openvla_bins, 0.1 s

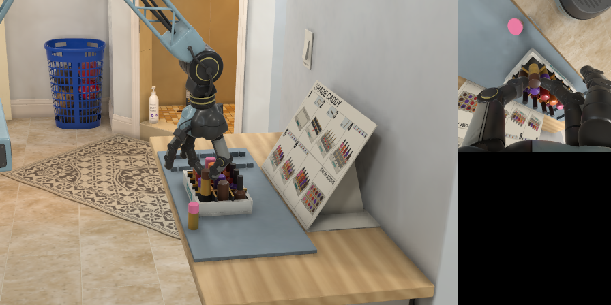R -55 40 1670, 3 87 50, -79 -29 55, 19, tips 0 -22 175, 30 96 176, 0 20 177, -30 99 175. Camera 738, 4 -94 -34

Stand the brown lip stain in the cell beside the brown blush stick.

128 136 131 128 128 128 8 128 128 128 128 128 128 128 128 128 128 128 128
